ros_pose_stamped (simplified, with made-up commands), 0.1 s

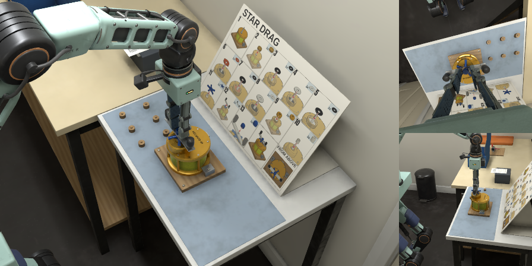R 552 -3 943, 0 0 -100, 4 100 0, 27. Base. Camera 116 -679 1857, 38 52 -76, 81 -58 1
pose: {position: {x: 0.5515, y: -0.0029, z: 0.9432}, orientation: {x: -0.022, y: -1.000, z: 0.001, w: 0.001}}
gripper: {position: 0.0273}
base: {forward: 0.0000, left: 0.0000, turn_left: 0.000}

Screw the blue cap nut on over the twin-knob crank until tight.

pose: {position: {x: 0.5514, y: -0.0034, z: 0.9431}, orientation: {x: 0.024, y: -1.000, z: 0.001, w: 0.001}}
gripper: {position: 0.0003}
base: {forward: 0.0000, left: -0.0001, turn_left: 0.000}
